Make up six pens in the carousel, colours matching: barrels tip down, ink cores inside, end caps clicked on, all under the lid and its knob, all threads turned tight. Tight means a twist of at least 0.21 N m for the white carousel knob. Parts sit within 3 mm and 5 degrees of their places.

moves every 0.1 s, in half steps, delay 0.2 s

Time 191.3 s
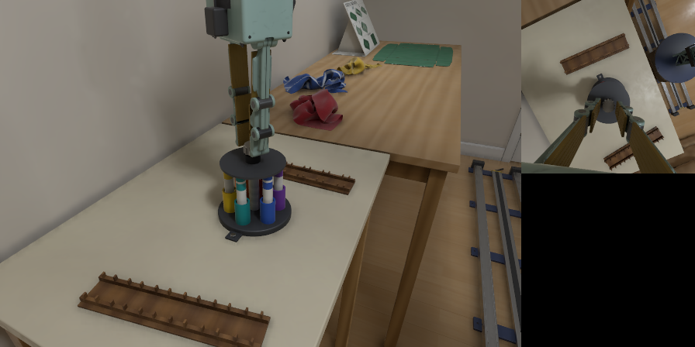C531 R496560382499600500565500424039e562385344

R500500500500416500500
R500500500500416500500
R500500500500416500500
R500500500500416500500
R500500500500416500500
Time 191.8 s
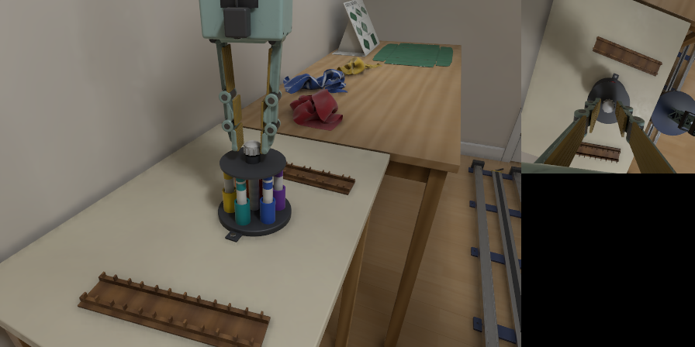C531 R496560382500600500600500490039e562385344

R500500500500416500500
R500500500500416500500
R500500500500416500500
R500500500500416500500
R500500500500416500500
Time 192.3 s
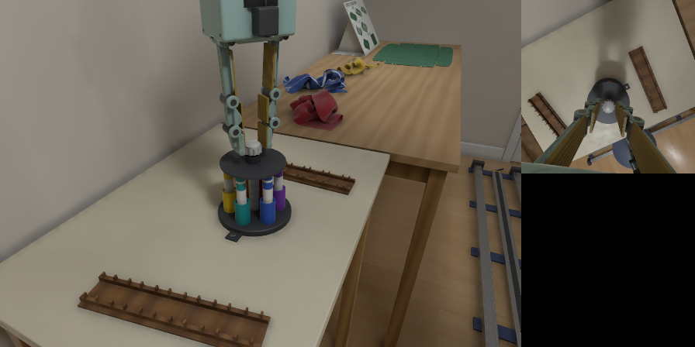C531 R496560382500600499578501562039e562385345

R500500500500416500500
R500502500500416500500
R500500500500416500500
R500498500500418500500
R500500500501416502500
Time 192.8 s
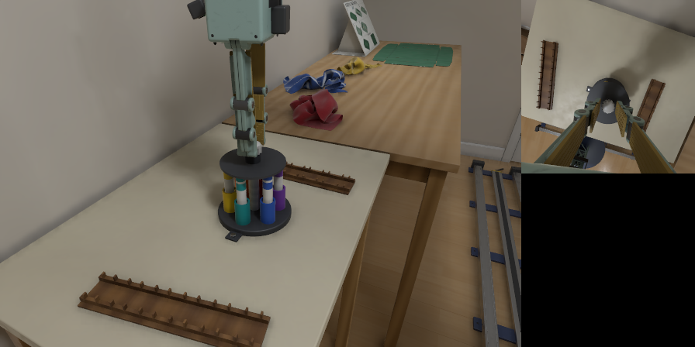C531 R496560382500600499513501599039e561385345

R500502500500416500500
R500500500500416500500
R498500501500416500500
R500500500500416500500
R500500500500418500500
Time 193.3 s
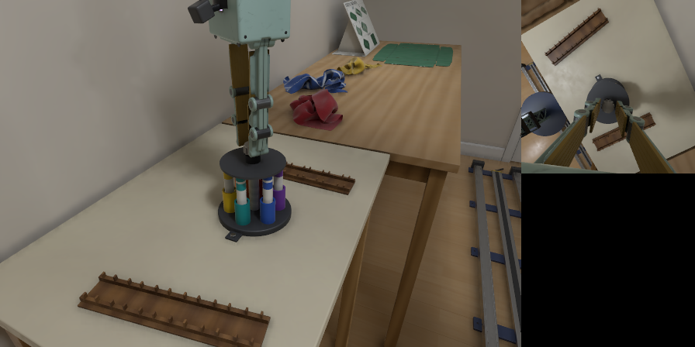C531 R496560382500600499440501580039e561385345

R500500500500416500500
R500498500500416500500
R500500500500416500500
R500500500500416500500
R500500500500416500500
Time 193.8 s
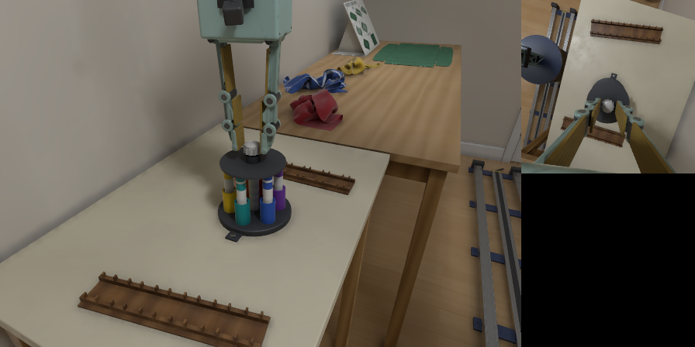C531 R496560382501600500401501517039e561385344

R500500500500416500500
R500500500500416500500
R500500500500416500500
R500500500498424501500
R500500500498454501500
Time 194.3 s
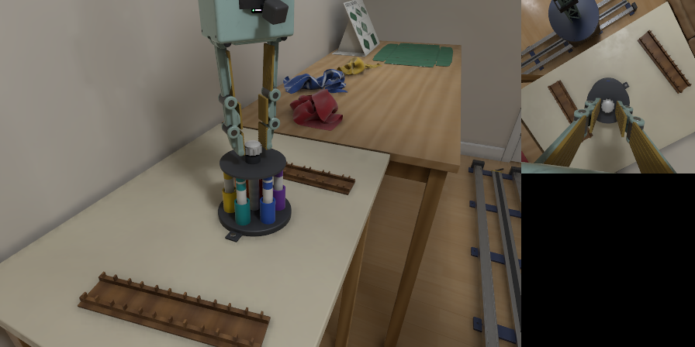C531 R496560382501600500418501443039e561385344

hold
hold
R500500500500502500478
hold
hold
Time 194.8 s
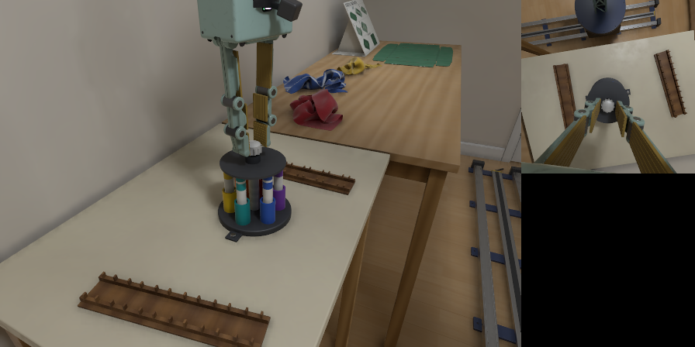C531 R496560382500600500431500428039e561385344

hold
hold
hold
R500500500500508500500
R500500500500536500500
R500500500500566500500
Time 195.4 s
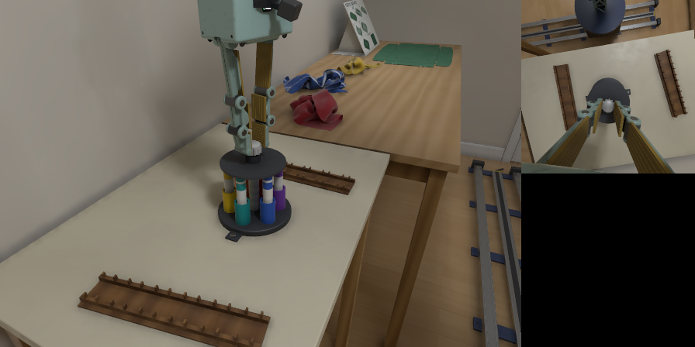C531 R496560382500600500430500428030e561385344

R500500500500582500500
R500500500500586500500
R500500500500584500500
R499500498502584499500
R499500498502584499500
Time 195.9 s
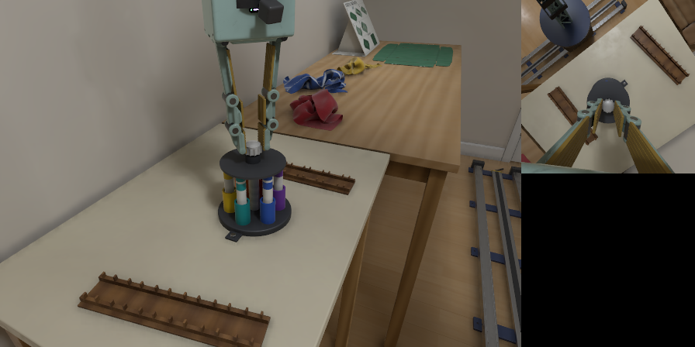C531 R496560382500600500401500483030e562385345

R499500498500584500500
R498500501498584501500
R498500501498584501500
R498500501500584500500
R498500501500584500500
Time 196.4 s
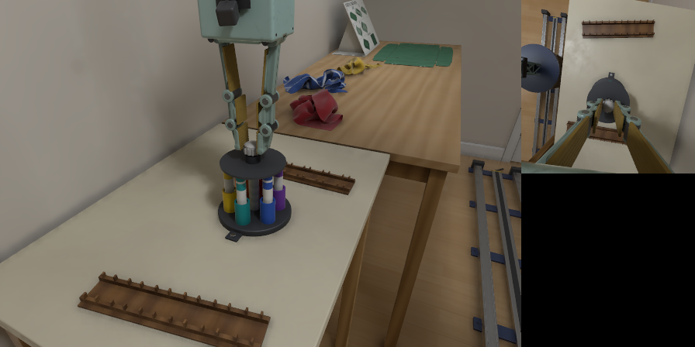C531 R496560382500600500417500556030e561385344

R497500499500584500500
R497500499500584500500
R497500499501584502500
R498500501499584503500
R498500501501584502500
